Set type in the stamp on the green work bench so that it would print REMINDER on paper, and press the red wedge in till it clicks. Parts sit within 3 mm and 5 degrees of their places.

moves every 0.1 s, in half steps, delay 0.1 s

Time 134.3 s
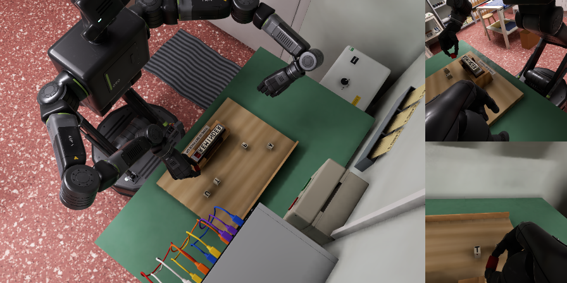C568 R494831355550585517544491411008t515530624i515563625m507545563r490544556l478542550e417755317 L559823435482595525582500558019t514477624i515429626m507457574r490460566l478461559e535773486

R496484534498460497500e455524479
R496484534498458497500e455528482
R494484535498458497500e456528483
R496482531498460497500e461520487
R498498530499468498500e481522493
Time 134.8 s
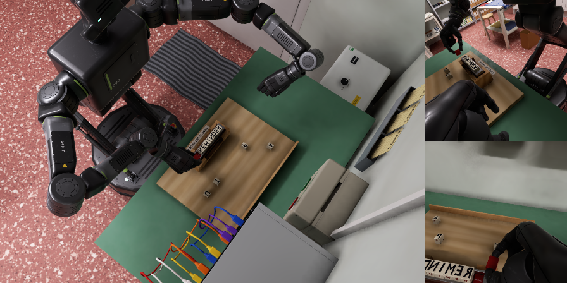C568 R493827364544585530571488431008t515530624i515563625m507545563r490544556l478542550e407760312 L559823435482595525582500558019t514477624i515429626m507457574r490460566l478461559e535772486

R502510525499478498500e494530494
R505520518e504532495
R505522511502496499500e505534497
Re504522500
hold
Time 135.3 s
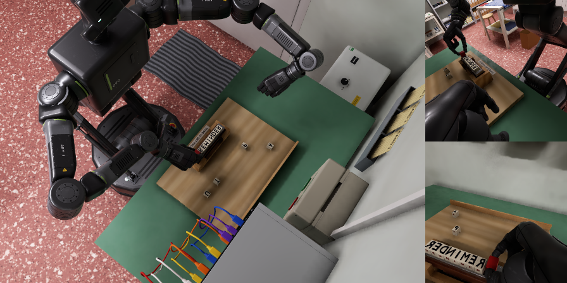C568 R494830369540584536580488441008t515530624i515563625m507545563r490544556l478542550e405767311 L559823435482595525582500558019t514477624i515429626m507457574r490460566l478461559e535773486

hold
hold
R498502501
R499504503502502499500
R498506504
R498504501
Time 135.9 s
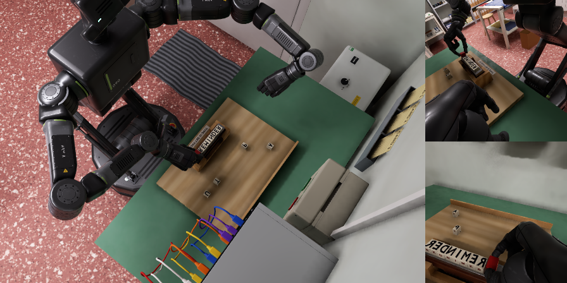C568 R494831369540584536579488440008t515530624i515563625m507545563r490544556l478542550e405768311 L559823435482595525582500558019t514477624i515429626m507457574r490460566l478461559e535773486

R497504499
R497504499
R496504500501500502500
R497502502502500503500
R498500501507500507500
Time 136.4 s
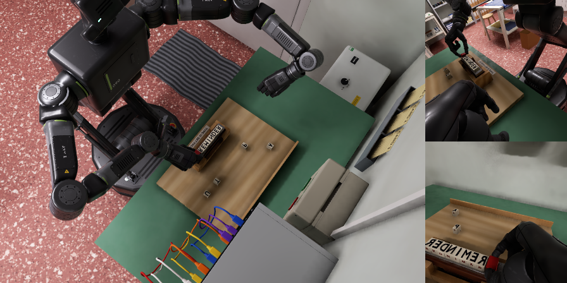C568 R494832369540584536579488440008t515530624i515563625m507545563r490544556l478542550e406769311 L559823435482595525582500558019t514477624i515429626m507457574r490460566l478461559e535773486

R500502500509500511500
R502504496510500512500
R502506496508500512500
R501506497505500508500
R499504498
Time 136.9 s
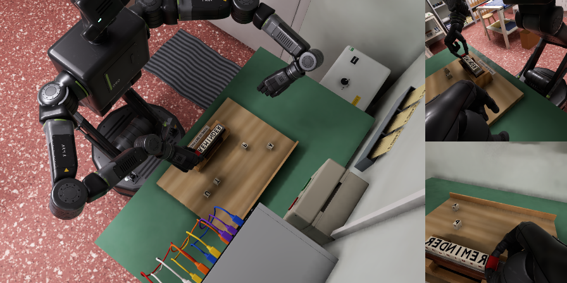C568 R495834369533584542579499439008t515531624i515563625m507545563r490544556l478542550e406767311 L559823435482595525582500558019t514477624i515429626m507457574r490460566l478461559e535773486

R498502501
hold
R498500501
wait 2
Rt501505499i501496499
R498500501498500501500t499500500i500499500
Rt500499500i500501500
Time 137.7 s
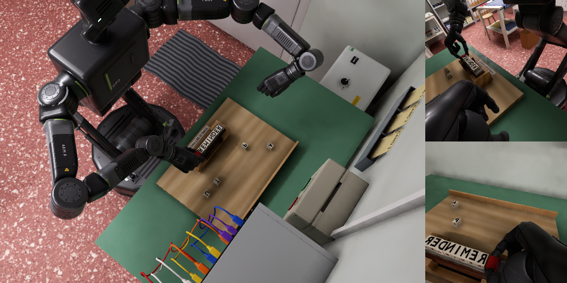C568 R495834369532585542579501439009t515530624i515563625m507545563r490544556l478542550e407766312 L559823435482595525582500558019t514477624i515429626m507457574r490460566l478461559e535773486

Rt500498500i500501500
Rt500498500i500502500
R497496499t500497500i500503500
R497492499t500495500i500505500m500499504r500498504l500498503
R497486499501500497500m500500506r500499503l500499503
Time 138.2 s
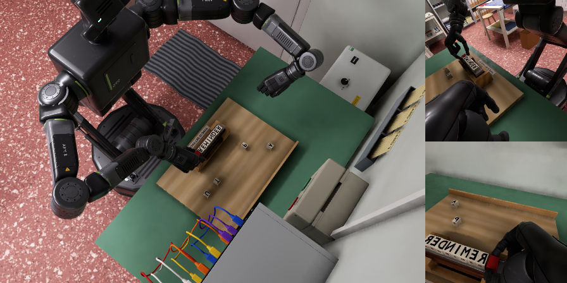C568 R495834369531585542579501439015t515526624i515568625m507544564r490543557l478541551e407766312 L559823435482595525582500558019t514477624i515429626m507457574r490460566l478461559e535773486

R496482500499498498500m500500506r500498506l501498506
R492478503497498499500i500501500m499500506r500499504l501499503
R487480509497498502500m499499505r500500504
R482484512r500500502l500500502
R478490514m500500502r500500502
